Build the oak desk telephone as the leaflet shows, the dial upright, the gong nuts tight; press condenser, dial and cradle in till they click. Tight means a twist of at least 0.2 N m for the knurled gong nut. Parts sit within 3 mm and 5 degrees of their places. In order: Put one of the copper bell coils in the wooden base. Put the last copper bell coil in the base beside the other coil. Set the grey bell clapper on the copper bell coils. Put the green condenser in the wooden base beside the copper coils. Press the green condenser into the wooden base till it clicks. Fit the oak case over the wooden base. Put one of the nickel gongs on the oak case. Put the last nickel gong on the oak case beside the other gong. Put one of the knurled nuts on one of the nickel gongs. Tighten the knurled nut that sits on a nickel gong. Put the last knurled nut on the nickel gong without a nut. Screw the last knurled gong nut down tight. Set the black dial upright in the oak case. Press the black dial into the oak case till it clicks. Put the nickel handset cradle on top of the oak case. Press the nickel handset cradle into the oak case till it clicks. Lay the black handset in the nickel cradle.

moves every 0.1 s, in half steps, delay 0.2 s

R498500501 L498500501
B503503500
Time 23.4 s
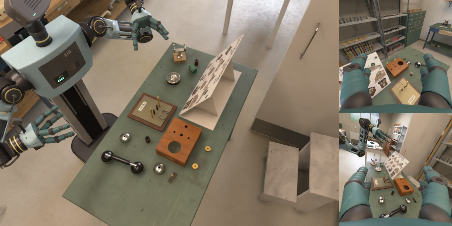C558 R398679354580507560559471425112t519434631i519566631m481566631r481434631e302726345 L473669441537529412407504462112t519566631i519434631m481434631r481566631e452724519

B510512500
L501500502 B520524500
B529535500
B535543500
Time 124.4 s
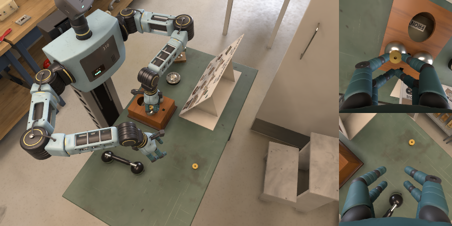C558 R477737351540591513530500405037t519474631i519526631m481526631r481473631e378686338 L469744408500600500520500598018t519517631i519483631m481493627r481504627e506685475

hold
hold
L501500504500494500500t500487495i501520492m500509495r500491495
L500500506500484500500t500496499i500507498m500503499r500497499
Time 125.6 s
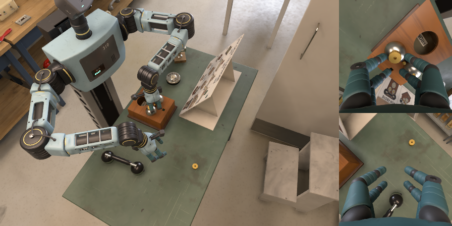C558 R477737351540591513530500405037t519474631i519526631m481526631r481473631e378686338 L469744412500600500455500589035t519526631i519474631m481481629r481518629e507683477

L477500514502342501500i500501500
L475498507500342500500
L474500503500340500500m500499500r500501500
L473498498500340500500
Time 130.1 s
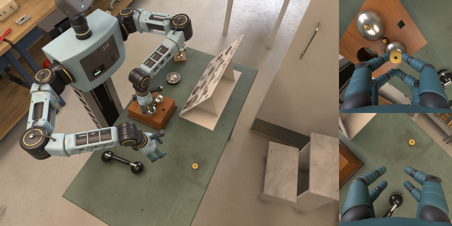C558 R477737351540591513530500405037t519474631i519526631m481526631r481473631e378686338 L460744408500600500523500403018t519517630i519483631m481494627r481506627e504680471

L511498524498660499500
L516500522500660500500e510504524
L520500516500660500500e508504521
L522500511500660500500e507502519
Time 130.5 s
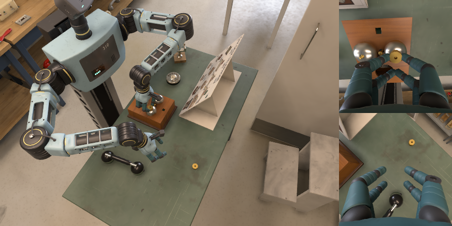C558 R477737351540591513530500405037t519474631i519526631m481526631r481473631e378686338 L461745412500600500432500426018t519517630i519483631m481494627r481506627e506682475

L523498507500660500500
L525498501498662499500
L524500497498662499500
L522500490498662499500
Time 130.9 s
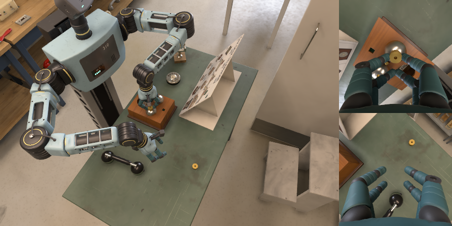C558 R477737351540591513530500405037t519474631i519526631m481526631r481473631e378686338 L464745414500600500400500493018t519517630i519483631m481494627r481506627e506682477

L517500486500660500500
L513500483500660500500
L508498480500660500500e494500484
L504498480498650499500
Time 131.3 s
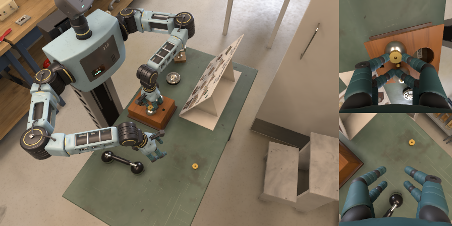C558 R477737351540591513530500405037t519474631i519526631m481526631r481473631e378686338 L468745412500600500431500573018t519517630i519483631m481494627r481506627e507684478

L499498481498632499500
L498498487498598499500
L498500493500560500500
hold
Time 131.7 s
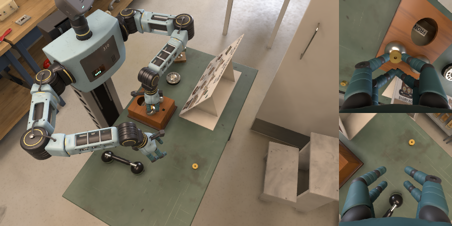C558 R477737351540591513530500405037t519474631i519526631m481526631r481473631e378686338 L469745409500600500514500599018t519517630i519483631m481494627r481506627e506684475

hold
hold
hold
L499498504500494500500t499488496i500519493m500509496r500491496
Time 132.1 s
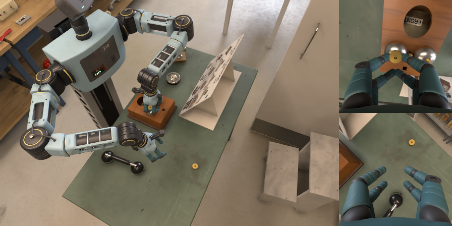C558 R477737351540591513530500405037t519474631i519526631m481526631r481473631e378686338 L469745408500600500532500595018t519517630i519483631m481494627r481506627e506684475

L500498506500484500500t500496499i500507498m500503499r500497499
L502498509500460500500t500501500i500499500m500499500r500501500
L500500513500434500500t500503500i500497500m500497500r500503500
L499500518500400500500t500505500i500495500m500495500r500505500
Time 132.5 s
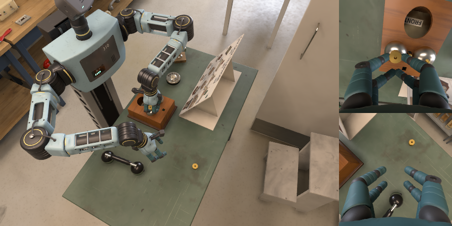C558 R477737351540591513530500405037t519474631i519526631m481526631r481473631e378686338 L469745408500600501528500596020t519518631i519482631m481494627r481506627e506684475

L495500524500372500500t500507500i500493500m500488502r500512502
L493498525500354500500i500495500m500487503r500513503
L489498524500344500500t500502500i500498500m500488503r500512503e503490511
L483498522500342500500
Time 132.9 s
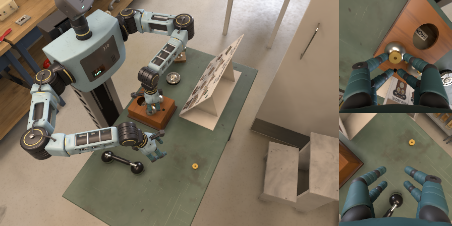C558 R477737351540591513530500405037t519474631i519526631m481526631r481473631e378686338 L469745411500600500464500593033t519525631i519475631m481484629r481516629e507684477

L480500517502342501500m500495501r500505501
L475500513502342501500
L475500507502342501500
L474500503500340500500
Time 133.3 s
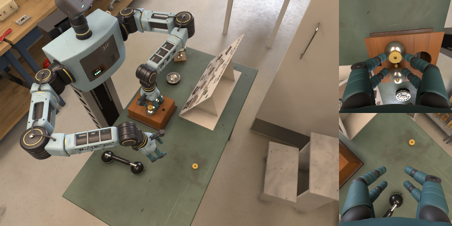C558 R477737351540591513530500405037t519474631i519526631m481526631r481473631e378686338 L466745414500600500406500534034t519525631i519475631m481476631r481524631e507683478

L473500498500340500500e493490483
L477500493500340500500
L479498487500342500500
L482498482500342500500
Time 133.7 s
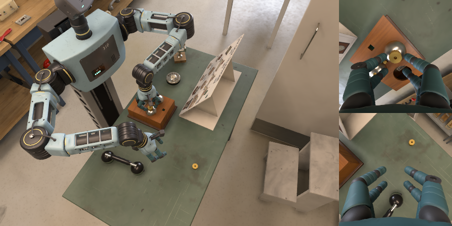C558 R477737351540591513530500405037t519474631i519526631m481526631r481473631e378686338 L463745414500600500408500460034t519525631i519475631m481476631r481524631e506682477

L487498481500342500500
L492500479500342500500
L498500479500340500500
L502500478500340500500
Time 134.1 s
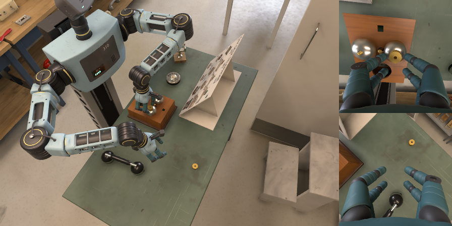C558 R477737351540591513530500405037t519474631i519526631m481526631r481473631e378686338 L460745410500600500481500402034t519525631i519475631m481476631r481524631e504681472

L508498480500340500500e493488488
L513498483500342500500
L517498484500342500500
L520500489500342500500
